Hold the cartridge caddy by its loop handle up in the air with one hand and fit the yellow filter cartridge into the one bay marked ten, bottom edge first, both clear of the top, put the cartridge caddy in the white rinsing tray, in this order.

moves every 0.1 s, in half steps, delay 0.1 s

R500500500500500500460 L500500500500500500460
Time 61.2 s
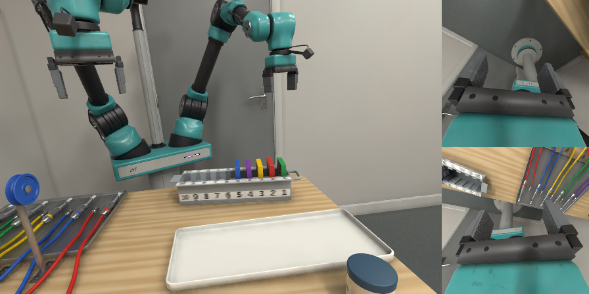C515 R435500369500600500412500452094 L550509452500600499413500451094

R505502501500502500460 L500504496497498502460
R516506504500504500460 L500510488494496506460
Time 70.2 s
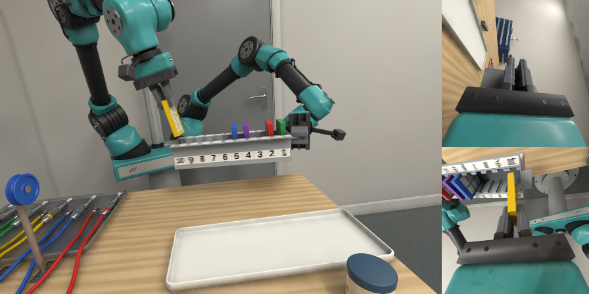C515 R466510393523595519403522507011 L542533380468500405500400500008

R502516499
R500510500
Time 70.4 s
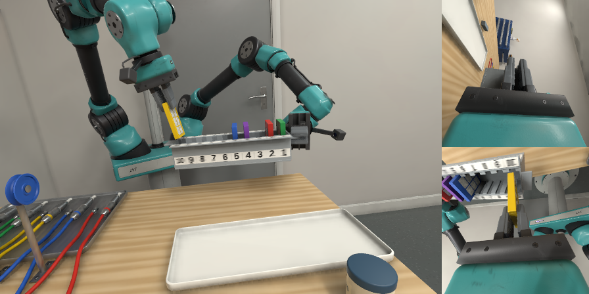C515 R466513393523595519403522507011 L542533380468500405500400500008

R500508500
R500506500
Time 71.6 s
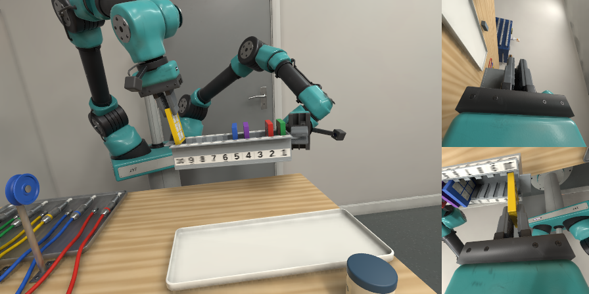C515 R468515393513596525401511507011 L542533380468500405500400500008

R509506499501500513500
R508510498502500511500
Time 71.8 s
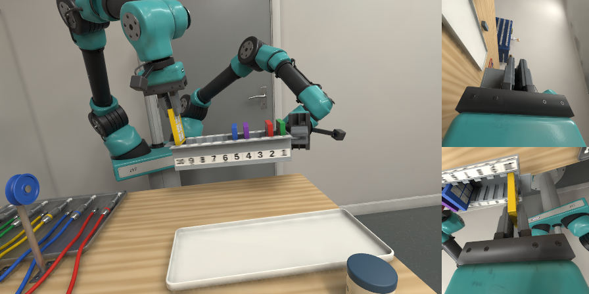C515 R469515393507597525400505507011 L542533380468500405500400500008

R504506500 L498498501
hold
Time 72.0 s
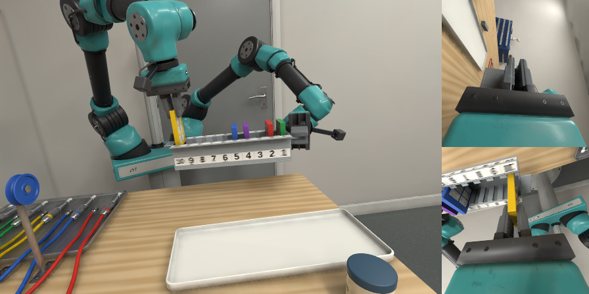C515 R470516392504597525400502507011 L542533380468500405500400500008

hold
hold
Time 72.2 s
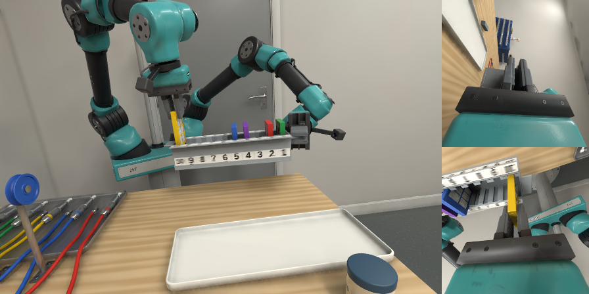C515 R470517392503597525400501507011 L542533380468500405500400500008

R500510500
R500520500
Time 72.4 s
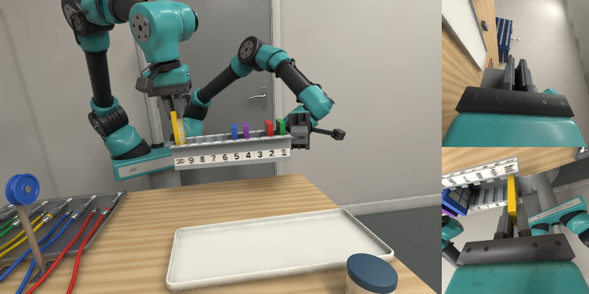C515 R470517393503597525400502507011 L542533380468500405499400500008

R500526500
R500528500
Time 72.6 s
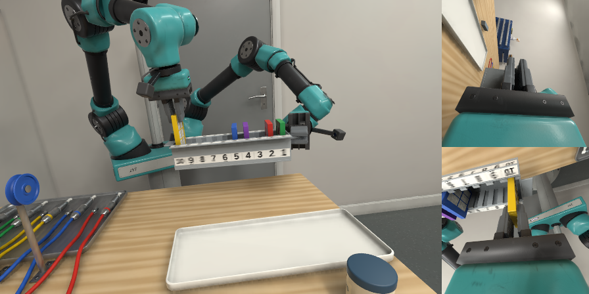C515 R470520393503597526400502507011 L542533380468500405500400500008

R500528500
R500528500
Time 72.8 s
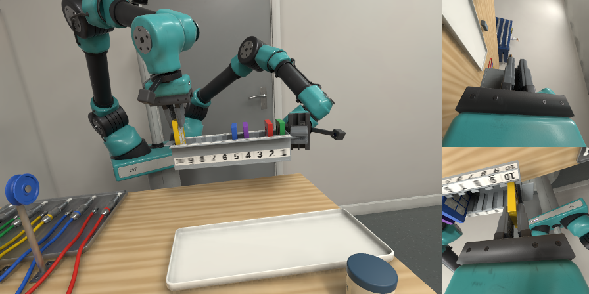C515 R470523392504597525400502507011 L542533380468500405500400500008

R500526500
R500524500
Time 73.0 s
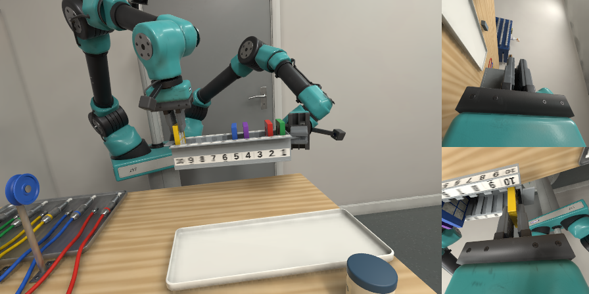C515 R470526393503597526400502507011 L542533380468500405500400500008

R500518500
R500512500
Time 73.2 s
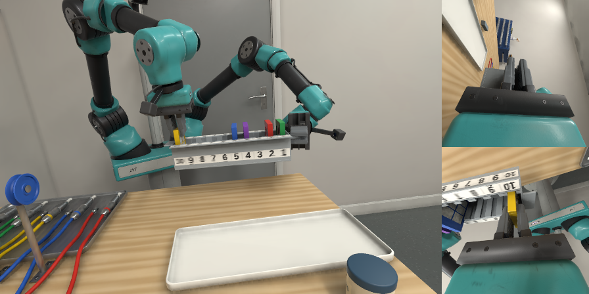C515 R470529392503597525400502507011 L542533380468500405500400500008

R500506500
hold
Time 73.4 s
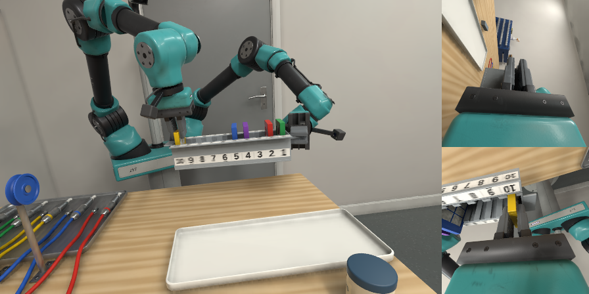C515 R470529392503597525400502507011 L542533380468500405500400500008

R500500500
hold
R500500500500500500511
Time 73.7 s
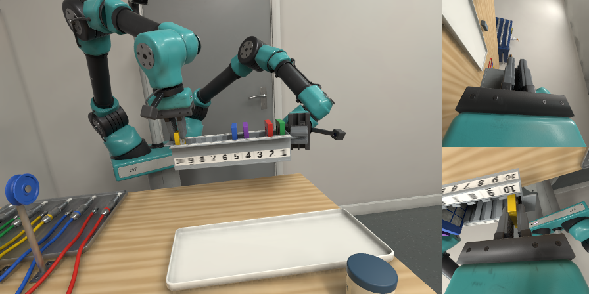C515 R470529392503597525400502507011 L542533380468500405500400500008

hold
hold
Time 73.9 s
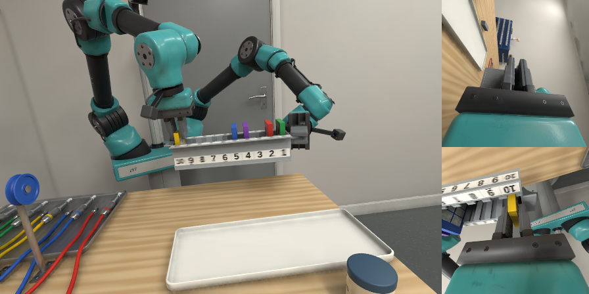C515 R470529392503597525400502507022 L542533380468500405499400500008

hold
R500498500
R500486500 L500500500500500504500
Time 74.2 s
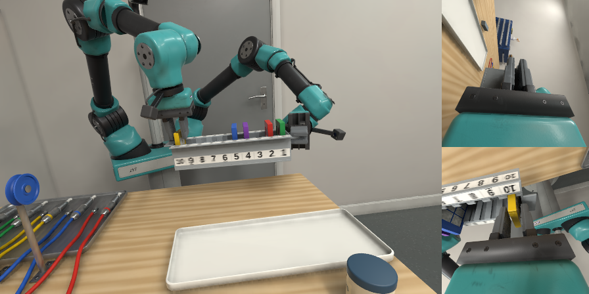C515 R470529392503597525400502507022 L542533380468500405499400500008

R500470500
R498454501 L500498500
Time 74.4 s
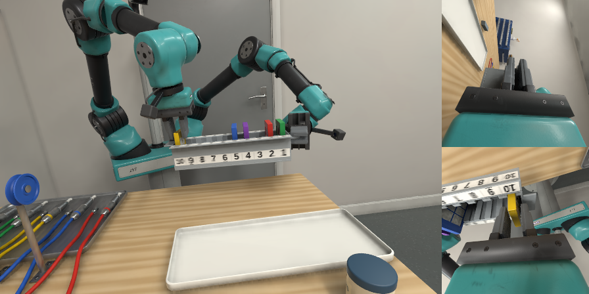C515 R470527392504597525400502507022 L542533380468500405500400500008

R494446506 L501498497
R483450522 L503502486502498503500
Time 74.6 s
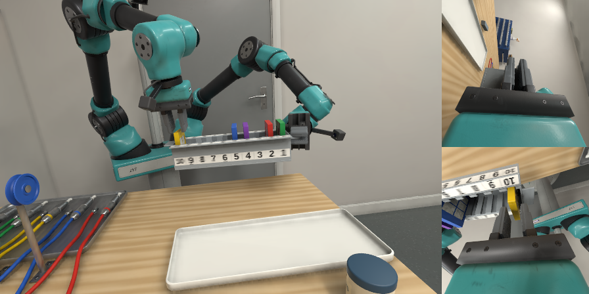C515 R470524392504597525400502507022 L542533380468500405500400500008

R469458538 L508506471505496504500
R460470546 L516508453505494504500
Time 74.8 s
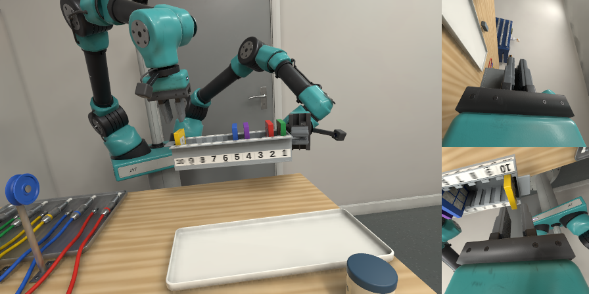C515 R468517396504597525400502507022 L543534378469501405500400499008

R457478549 L521512435508490505500
R466484540 L525516422509488504500
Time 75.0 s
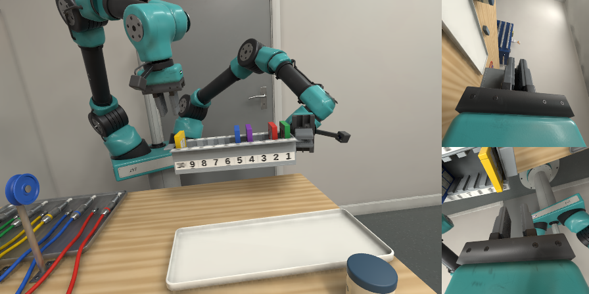C515 R464514399504597525400502507022 L544534374471502404500400498008

R477488528 L528516415509486504500
R489496513 L530520411510486505500
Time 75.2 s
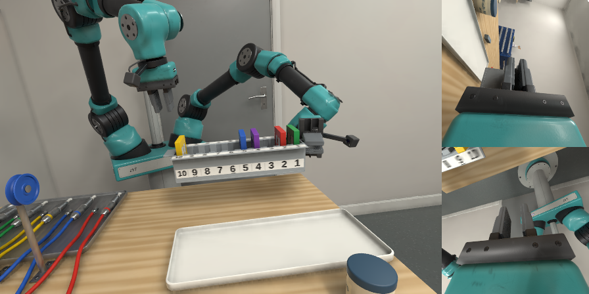C515 R460512405504597525400502507022 L548537363476506403500400494008

L529520412510486505500
L528524415509486504500
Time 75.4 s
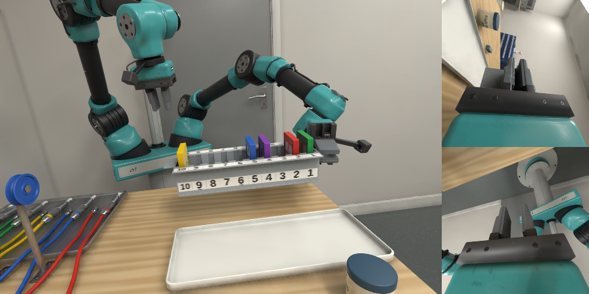C515 R459512406504597525400502507022 L551539353481509402502400490008

L525528419508486502500
L520540441507490503500
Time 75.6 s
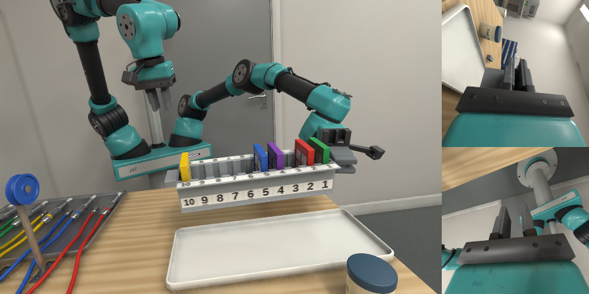C515 R459512406503597525400502507022 L554542344486513402502401487008

L511548465505492504500
L507546484
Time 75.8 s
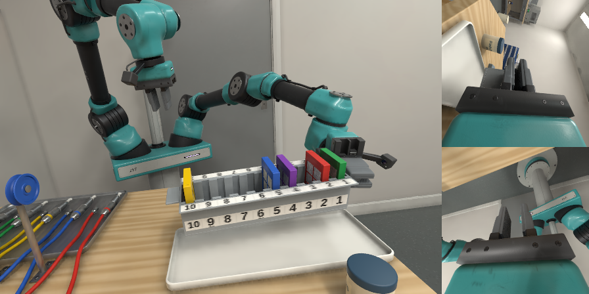C515 R459512406503597525400502507022 L555545339488515402503401485008

L503532493
L502516499
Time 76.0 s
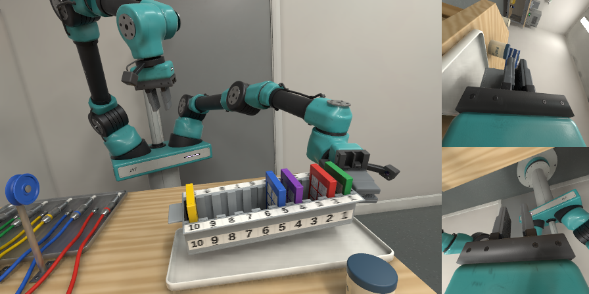C515 R459512406503597525400502507022 L556550337490516402503401484008

L500504500
hold
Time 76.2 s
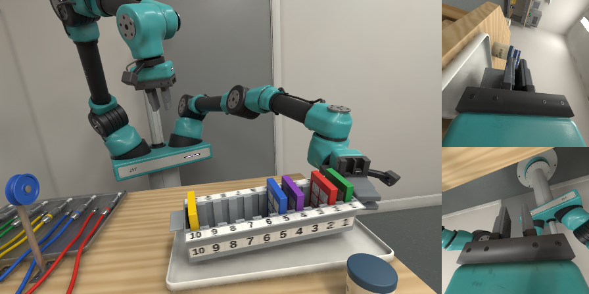C515 R459512406503597525400502507022 L556553337490516402503401484008

hold
L498506501
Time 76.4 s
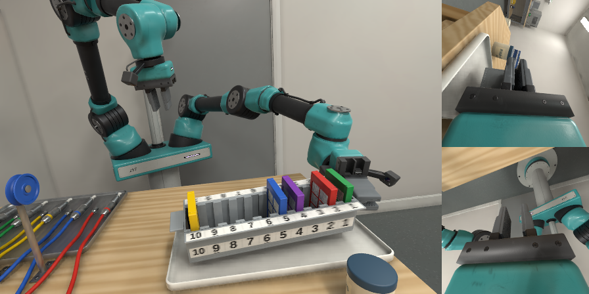C515 R459512406503597525400502507022 L556553337490516402503401484008

L498514501
L501520502
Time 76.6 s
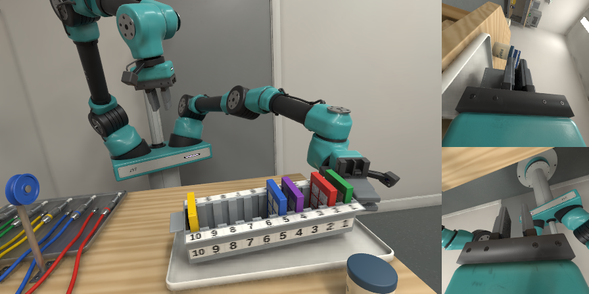C515 R459512406503597525400502507022 L556554337490516402503401484008

L501518502
L500516500
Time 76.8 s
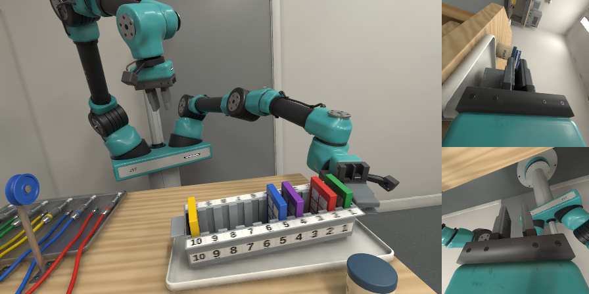C515 R459512406503597525400502507022 L556556337490516402503401484008

L500514500
L501510502499500503500
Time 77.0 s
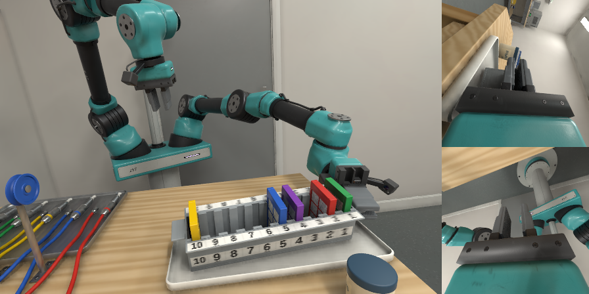C515 R459512406503597525400502507022 L556558337490515402504401484008

hold
hold
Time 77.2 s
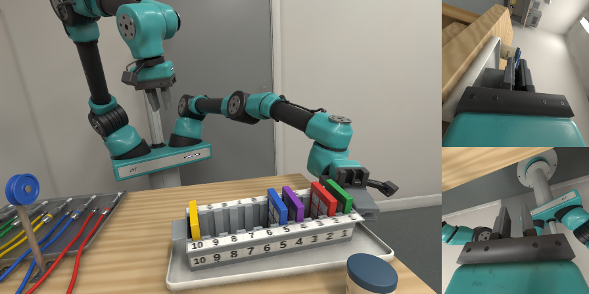C515 R459512406503597525400502507022 L556558337490515402504401485008

L500502500501500497522
hold
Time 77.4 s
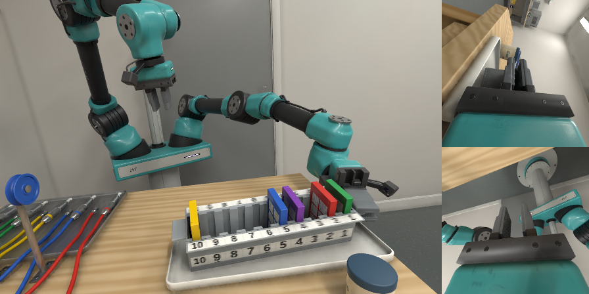C515 R459512406503597525400502507022 L556558337490515402503401485009

L497500499500500500500
hold
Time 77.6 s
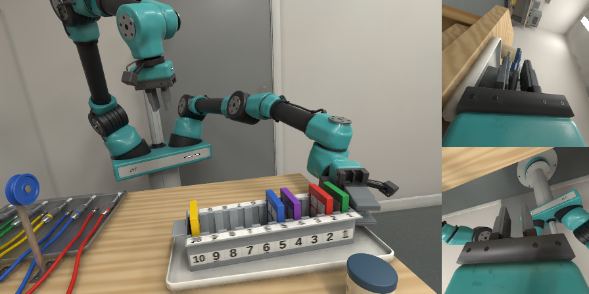C515 R459512406503597525400502507022 L556558337490515402503401485030

L499500503
L503498517
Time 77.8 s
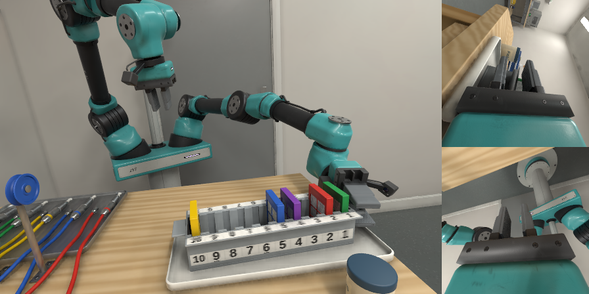C515 R459512406503597525400502507022 L556558337490515402503401485030

L507496535
L510490550
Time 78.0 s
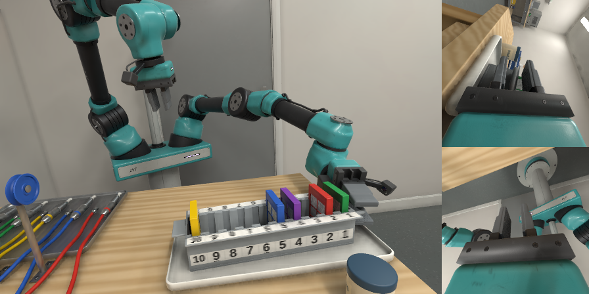C515 R459512406504597525400502507022 L557558341490515402503401485030

L509488558
L512484565
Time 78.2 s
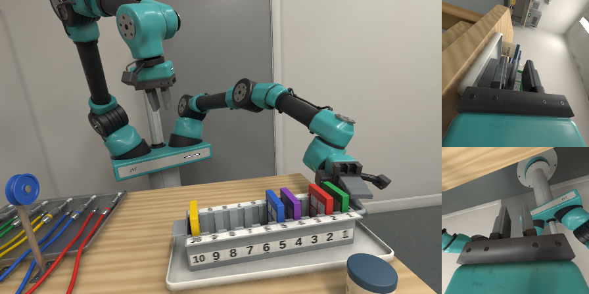C515 R459512406504597525400502507022 L558557347491515402503401485030

L511476568
L512458570
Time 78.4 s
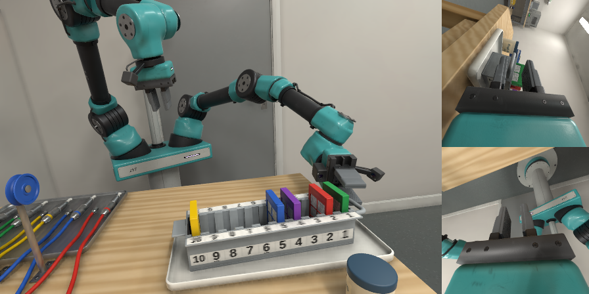C515 R459512406504597525400502507022 L559554354491515402503401485030

L510444566
L511450552
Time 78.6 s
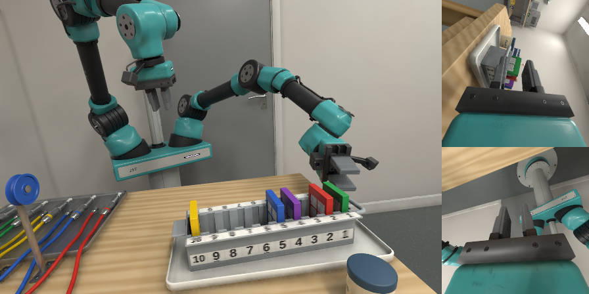C515 R459512406504597525400502507022 L560550360491515402503401485030

L506468534
L502484518
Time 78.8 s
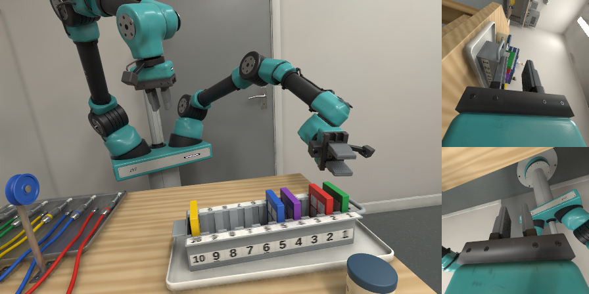C515 R459512406504597525400502507022 L561545366491515402503401485030

hold
hold
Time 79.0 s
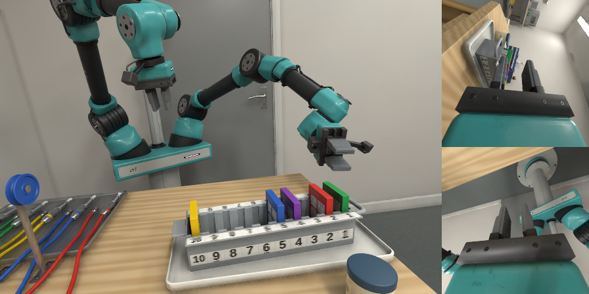C515 R459512406504597525400502507022 L561544366490515402503401485030

hold
hold
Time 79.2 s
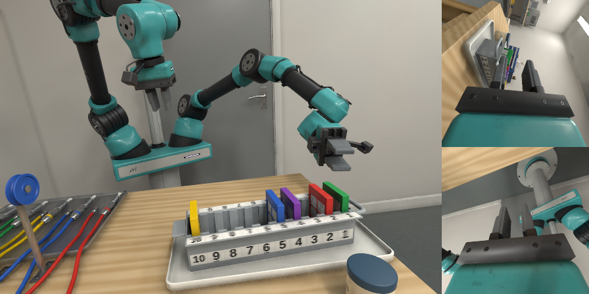C515 R459512406503597525400502507022 L561544366490515402503401485030

hold
hold
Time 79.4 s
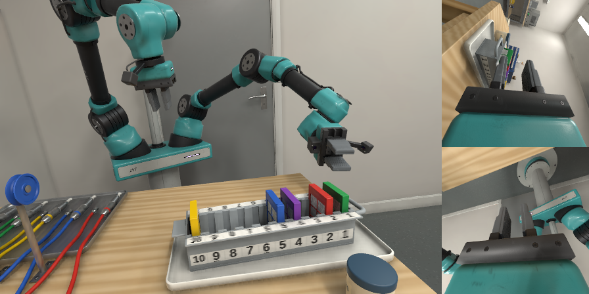C515 R459512406503597525400502507022 L561544366490515402503401485030

hold
hold
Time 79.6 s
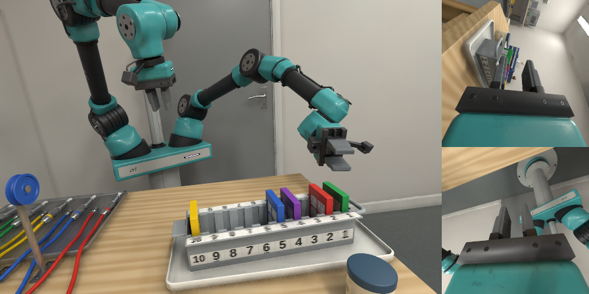C515 R459512406503597525400502507022 L561544366490515402503401485030

done
